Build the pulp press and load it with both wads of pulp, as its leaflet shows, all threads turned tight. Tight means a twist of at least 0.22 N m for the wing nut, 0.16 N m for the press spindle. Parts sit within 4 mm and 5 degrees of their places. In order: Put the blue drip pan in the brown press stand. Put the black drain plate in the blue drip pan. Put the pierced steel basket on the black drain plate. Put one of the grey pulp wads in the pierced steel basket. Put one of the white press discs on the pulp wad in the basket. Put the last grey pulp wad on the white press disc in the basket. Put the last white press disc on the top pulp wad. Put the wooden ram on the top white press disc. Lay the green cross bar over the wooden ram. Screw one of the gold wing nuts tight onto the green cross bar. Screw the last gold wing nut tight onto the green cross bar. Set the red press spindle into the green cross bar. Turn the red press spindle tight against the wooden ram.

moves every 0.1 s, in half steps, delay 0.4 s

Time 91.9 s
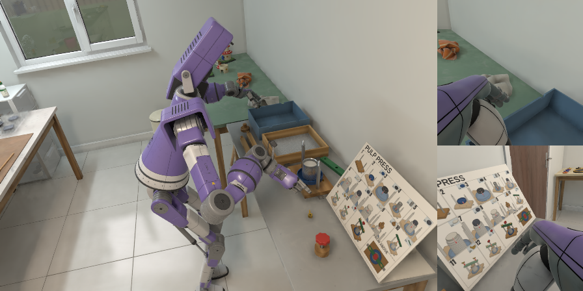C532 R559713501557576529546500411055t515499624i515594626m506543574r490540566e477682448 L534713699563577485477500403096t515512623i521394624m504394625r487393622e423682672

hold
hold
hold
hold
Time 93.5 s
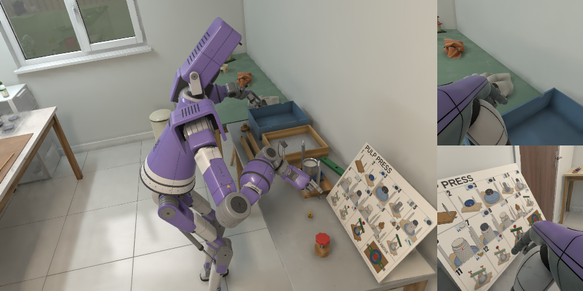C532 R567713499556576531549500413055t515499624i515594626m506543574r490540566e489682442 L535713697563577488481500402071t515512623i516395624m506456577r490460571e426682663

L438508485498538500500t500485501i500514501
L430514484498546498500t500487500i500514500
L432520484498548498500t499488500i499513500
L439528488498546498500t499486500i499513500e461440502
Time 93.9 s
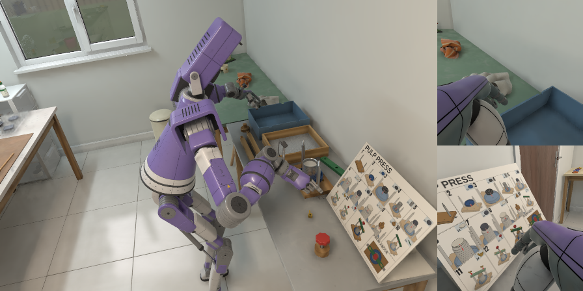C532 R567713499556576531549500413055t515499624i515594626m506543574r490540566e489682442 L533713696562577484476500403065t515508624i516400625m506456574r490460566e424681663

L448534494500538498500t500490500i500507500m500500499r500500499e482494490
L454536495500536498500t500499500i500501500m501500500r500500499e489542473
L459536490498536498500t500498500i500502500m500500501r499500500e498556471
L464534489498534498500t501493499i501509499m500500499r500500499e505550476
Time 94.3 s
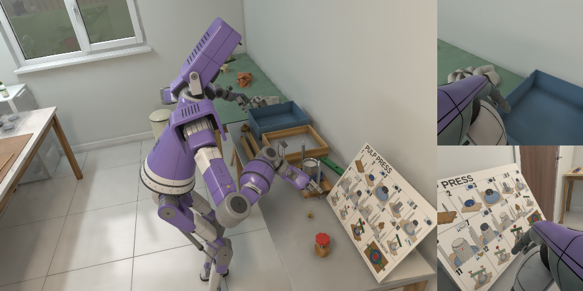C532 R567713499556576531549500413055t515499624i515594626m506543574r490540566e489682442 L518717692554576464446499416040t515492624i515417625m506456574r490460566e410670662

L477522491500522498500t501500500i500501500m499500500r500500501
L491510496500510500500t500497500i500503500
Lt500501501i500496501m500500501r500500501
hold
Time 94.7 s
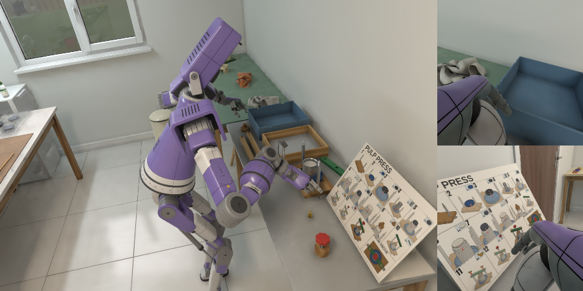C532 R567713499556576531549500413055t515499624i515594626m506543574r490540566e489682442 L508724690545575451427500432031t515485624i515422625m506456574r490460566e407674658

L500502498t500501500i500498500
L504514489
L509528477
L514540472
L518544471
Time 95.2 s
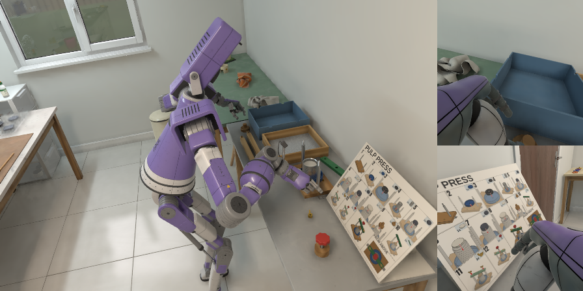C532 R567713499556576531549500413055t515499624i515594626m506543574r490540566e489682442 L506726689542575448422500437027t515482625i516424626m506456574r490460566e408677656

L517538477
L511526484
L506516491
hold
